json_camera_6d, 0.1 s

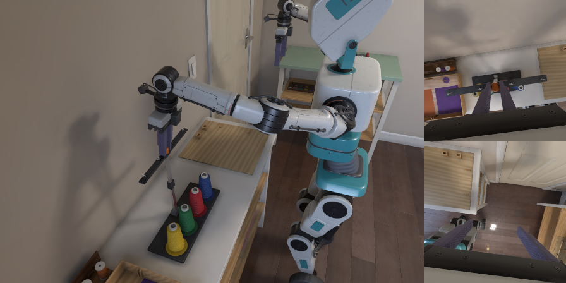R 353 -432 1551, 3 80 60, 39 -56 73, 128. L -157 25 990, -12 76 64, 37 -57 73, 23. Base. Camera 947, -3 -80 -60
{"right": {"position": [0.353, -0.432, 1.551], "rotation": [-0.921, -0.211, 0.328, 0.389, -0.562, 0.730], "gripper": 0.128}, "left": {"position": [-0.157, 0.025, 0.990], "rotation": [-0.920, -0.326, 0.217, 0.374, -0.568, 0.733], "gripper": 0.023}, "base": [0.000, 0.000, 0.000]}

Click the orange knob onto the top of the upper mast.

{"right": {"position": [0.350, -0.432, 1.550], "rotation": [-0.921, -0.209, 0.330, 0.389, -0.564, 0.728], "gripper": 0.128}, "left": {"position": [-0.157, 0.033, 0.992], "rotation": [-0.923, -0.308, 0.229, 0.372, -0.572, 0.731], "gripper": 0.000}, "base": [0.000, 0.000, 0.000]}
